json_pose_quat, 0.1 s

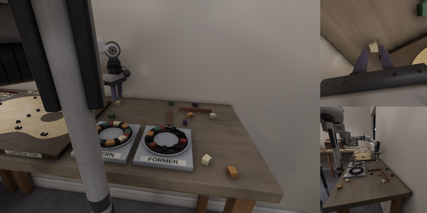R 620 -160 903, 0 -1 -100, -83 56 -1, 29. Base. Camera -157 -253 1220, 89 -14 -44, -14 -99 2
{"arm": {"position": [0.620, -0.160, 0.903], "rotation": [0.001, 0.470, -0.883, 0.004], "gripper": 0.029}, "base": [0.000, 0.000, 0.000]}

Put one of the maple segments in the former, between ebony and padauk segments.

{"arm": {"position": [0.620, -0.161, 0.900]}}
